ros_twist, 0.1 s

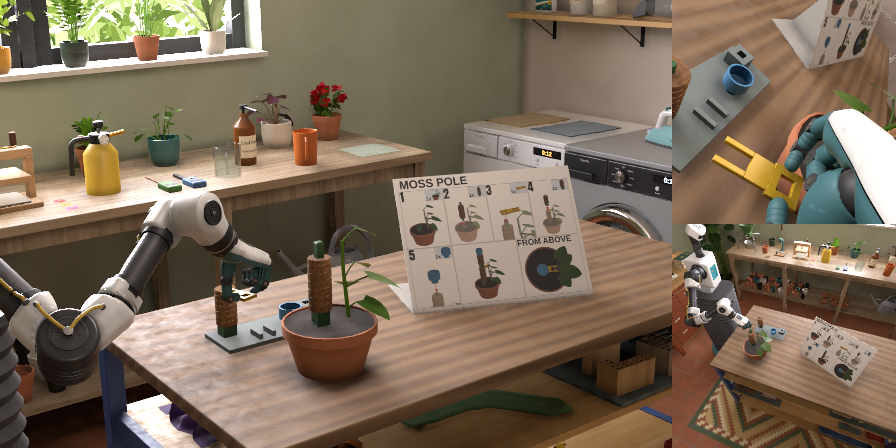R 475 -395 998, 3 2 -100, 100 3 3, 15, tips 17 26 107, 17 66 108, 6 45 62, -10 42 56, -22 42 51. Base. Camera -529 -1811 1636, 63 73 -28, 75 -66 -2

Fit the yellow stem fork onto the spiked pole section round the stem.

twist: {linear: {x: 0.017, y: -0.101, z: 0.184}, angular: {x: -0.06, y: -0.15, z: -0.96}}
gripper: {position: 0.000}
thumb: {thumb_x: 0.000, thumb_y: 0.000, thumb_z: 0.000}
index: {index_x: 0.000, index_y: 0.000, index_z: 0.000}
middle: {middle_x: 0.000, middle_y: 0.000, middle_z: 0.000}
ring: {ring_x: 0.000, ring_y: 0.000, ring_z: 0.000}
little: {little_x: 0.000, little_y: 0.000, little_z: 0.000}
cmd_vel: {linear: {x: 0.000, y: 0.000}, angular: {z: 0.00}}
